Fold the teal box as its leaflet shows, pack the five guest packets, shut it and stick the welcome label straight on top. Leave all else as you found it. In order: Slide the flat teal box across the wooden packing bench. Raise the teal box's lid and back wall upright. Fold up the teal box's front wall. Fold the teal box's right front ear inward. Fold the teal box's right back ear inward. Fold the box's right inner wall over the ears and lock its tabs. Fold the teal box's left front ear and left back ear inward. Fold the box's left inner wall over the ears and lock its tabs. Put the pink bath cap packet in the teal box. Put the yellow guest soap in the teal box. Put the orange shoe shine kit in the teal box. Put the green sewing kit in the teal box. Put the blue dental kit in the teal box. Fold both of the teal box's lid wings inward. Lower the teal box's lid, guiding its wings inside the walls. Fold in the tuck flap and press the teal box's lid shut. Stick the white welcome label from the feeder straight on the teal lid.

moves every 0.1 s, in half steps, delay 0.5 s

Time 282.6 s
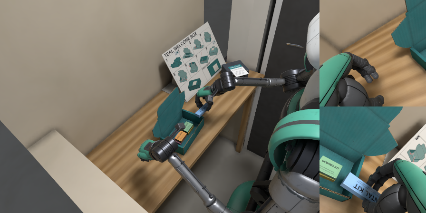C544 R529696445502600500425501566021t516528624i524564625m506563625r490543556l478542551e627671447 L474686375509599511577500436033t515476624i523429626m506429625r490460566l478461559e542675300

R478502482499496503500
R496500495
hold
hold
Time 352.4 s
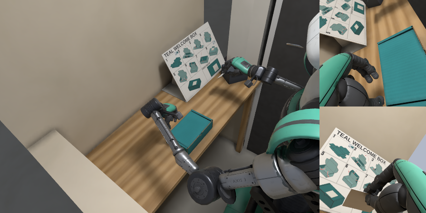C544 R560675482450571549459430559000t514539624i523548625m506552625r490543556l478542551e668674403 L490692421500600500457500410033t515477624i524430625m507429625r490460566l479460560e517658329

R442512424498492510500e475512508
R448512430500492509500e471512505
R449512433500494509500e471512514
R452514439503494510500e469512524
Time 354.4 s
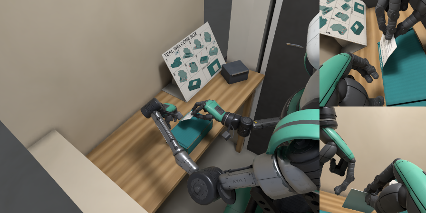C544 R517683426426555539468421552000t514539624i523548625m506552625r490543556l478542551e645682413 L490691421500600500457500410033t515477624i524430625m507429625r490460566l479460560e517658329

R515530486
R517530485
R515530486
R513530489
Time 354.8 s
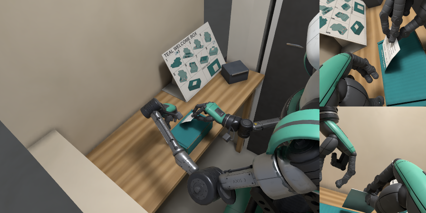C544 R518688427426555538468421552000t514539624i523548625m506552625r490543556l478542551e646682414 L490692421500600500457500410033t515477624i524430625m507429625r490460566l479460560e517658329

R510528493
R506516495t504515495i500499499m500494497
hold
hold
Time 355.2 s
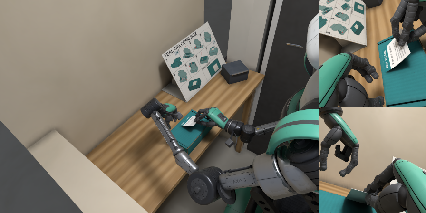C544 R521695424426555538468421552000t514539624i523548625m506552625r490543556l478542551e648681414 L490692421500600500457500410033t515477624i524430625m507429625r490460566l479460560e517658329

hold
hold
hold
R498500501 L519502515500504500500
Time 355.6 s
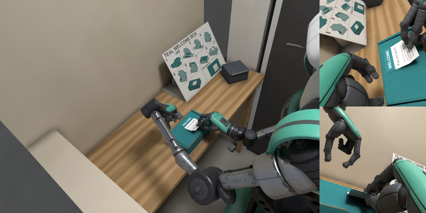C544 R523699423426555538468421552000t515539624i523549625m507552625r490543556l478542551e648681414 L490692421500600500457500410033t515477624i524430625m507429625r490460566l479460560e517658329

R496500502500498500500 L537504531500508500500
R494498501 L552508542500512500500
R495498503 L552510543500512500500
L549514541500510500500
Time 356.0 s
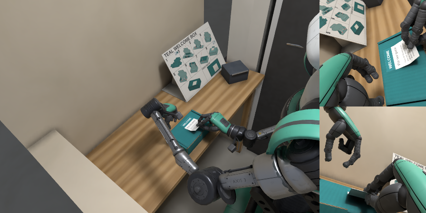C544 R523699423426555538467421552000t515540624i524549625m507552625r490543556l478542551e648681414 L490692421500600500457500410033t515477624i524430625m507429625r490460566l479460560e517658329

R498500501 L544520536500506500500
L536530527
L530534521
L517522512
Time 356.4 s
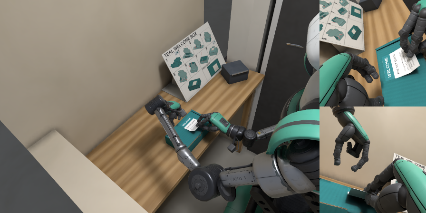C544 R522699423426555538467421552000t515540624i524549625m507552625r490543556l478542551e648681414 L496692426500600500453500412033t515477624i524430625m507429625r490460566l479460560e519658333

L507508505
hold
hold
hold
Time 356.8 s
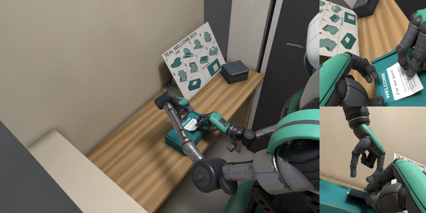C544 R521699423426556538467421552000t515540624i524549625m507552625r490543556l478542551e648681414 L505697433500600499448500414033t515477624i524430625m507429625r490460566l479460560e522659338

Rt502507498i500499500m499497499 L500508500501502502500
Rt499500500i500501500m500499500 L502520499
Rt500499500m500501500 L504526498
Rt500498500i500502501m500502500 L504524498
Rt500498500i500504501m500503500 L503514501
